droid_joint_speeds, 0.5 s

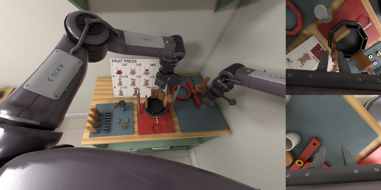R joints 97 42 -125 81 -61 10 69, 539 -301 129, 0 0 -100, -87 49 0, 40. L joints 104 -1 -118 68 -68 23 41, 545 -22 225, 0 0 -100, -87 49 0, 22. Torso joints 830. Base. Head 11 54. Camera 130 11 730, 57 12 -82, 19 -98 0

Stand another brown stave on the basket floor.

[0.00, 0.01, 0.00, 0.00, 0.00, 0.00, 0.00, 0.64, 0.14, 0.66, -0.04, 0.47, -0.03, -0.12, 0.14, 0.77, -0.003, 0.000, 0.000, 0.000, 0.00, 0.00]
